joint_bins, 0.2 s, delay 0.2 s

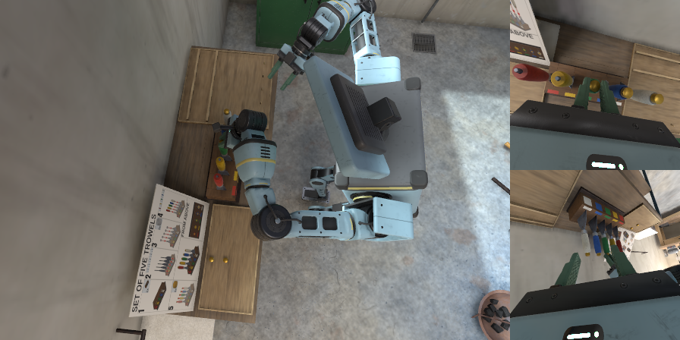R joints 98 88 -48 140 104 -57 7, 392 -241 308, 51 57 -65, -75 66 0, 56. L joints 131 14 -91 93 -105 87 80, 566 5 267, 51 0 -86, 0 -100 0, 19. Torso joints 422. Base. Camera 425 428 1282, 1 -31 -95, -99 -11 2

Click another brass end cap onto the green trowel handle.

128 129 128 129 128 128 128 131 130 127 130 126 130 130 126 0 128 128 128 128
